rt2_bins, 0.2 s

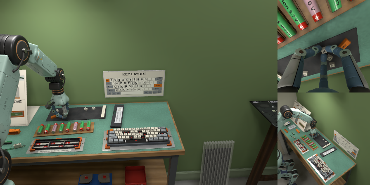R 495 39 19, -1 0 -100, 67 74 0, 14, tips 0 -15 147, 12 7 147, -14 8 146. Base. Camera -372 -505 716, 86 11 -50, 14 -99 1

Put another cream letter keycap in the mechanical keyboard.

0 128 128 129 128 128 128 255 128 128 128 128 128 128 128 128 128 128 128 128
